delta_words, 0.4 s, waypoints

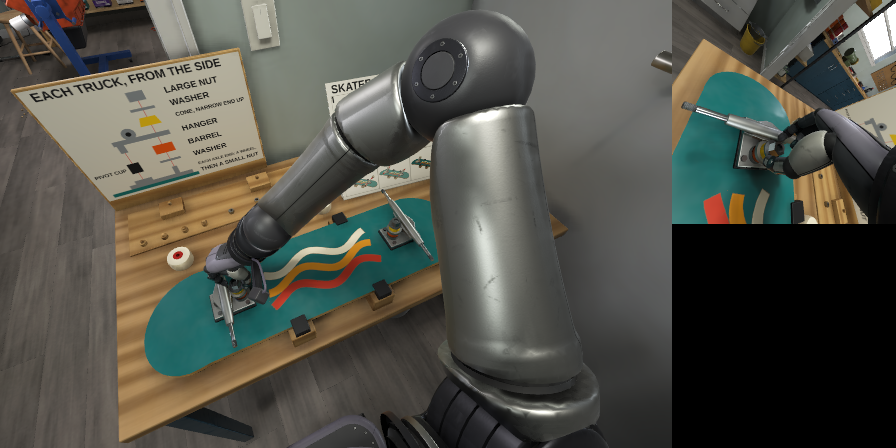R -191 513 261, 1 100 0, -99 0 13, 15, tips 13 20 104, 13 59 105, 5 36 62, -8 34 55. Base. Head -25 52. Camera 635, 0 79 62, 100 0 0

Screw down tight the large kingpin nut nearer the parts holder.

R left 1 up 3 ccw 50 open 1t500500500i500500500m500500499r500500499 B500500500
